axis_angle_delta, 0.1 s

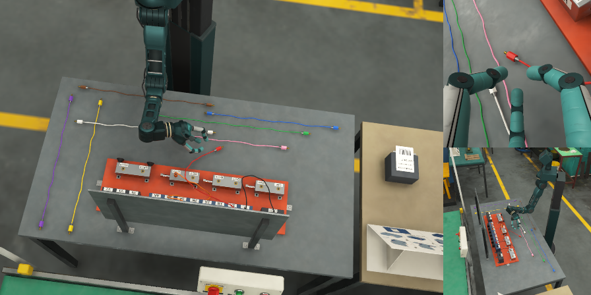R 270 357 70, -34 64 -69, 71 -31 -63, 30, tips 0 -23 152, 21 12 152, -20 12 152. Base. Camera 938 785 1927, -35 -17 -92, -57 82 6

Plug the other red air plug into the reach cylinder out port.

position: -0.4 0.3 -0.9; rotation: -0.38 0.86 0.33 9.0; gripper: 3.1; thumb: 0.0 0.0 0.0; index: 0.0 0.0 0.0; middle: 0.0 0.0 0.0
base: 0.0 0.0 0.0
